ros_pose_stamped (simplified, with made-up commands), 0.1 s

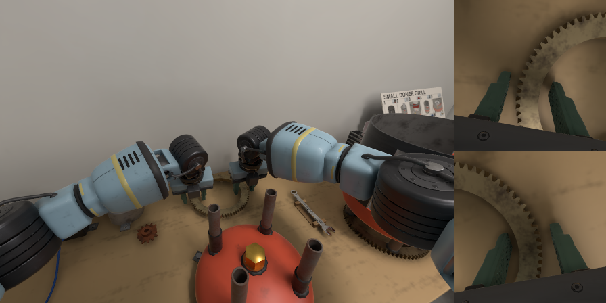R 713 -60 17, 23 7 -97, 28 -96 0, 46. L 669 101 20, 30 7 -95, 25 -97 1, 46. Base. Camera 245 -1 436, 86 -1 -50, -1 -100 0
right_pose: {position: {x: 0.7130, y: -0.0604, z: 0.0174}, orientation: {x: -0.983, y: -0.140, z: -0.119, w: 0.019}}
right_gripper: {position: 0.0461}
left_pose: {position: {x: 0.6692, y: 0.1010, z: 0.0204}, orientation: {x: -0.980, y: -0.125, z: -0.154, w: 0.016}}
left_gripper: {position: 0.0461}
base: {forward: 0.0000, left: 0.0000, turn_left: 0.000}

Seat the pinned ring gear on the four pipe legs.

right_pose: {position: {x: 0.7130, y: -0.0604, z: 0.0184}, orientation: {x: -0.983, y: -0.140, z: -0.119, w: 0.019}}
right_gripper: {position: 0.0061}
left_gripper: {position: 0.0060}
